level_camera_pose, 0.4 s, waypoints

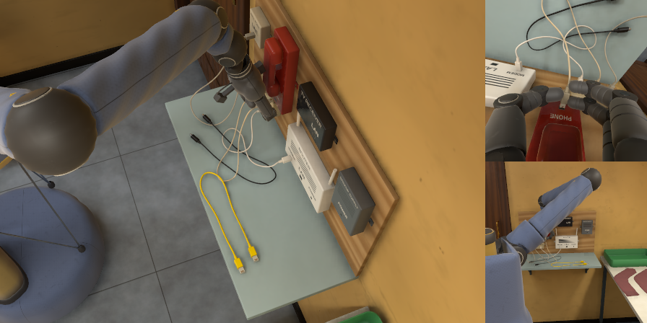R 45 1074 840, 28 95 16, -52 1 85, 6, tips 0 -16 159, 15 13 160, -15 13 161. Base. Camera 1238, 0 85 53, 100 0 0
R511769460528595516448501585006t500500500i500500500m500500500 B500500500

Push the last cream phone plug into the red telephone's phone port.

R513770461528595516448501585000t500505498i500497499m500495498
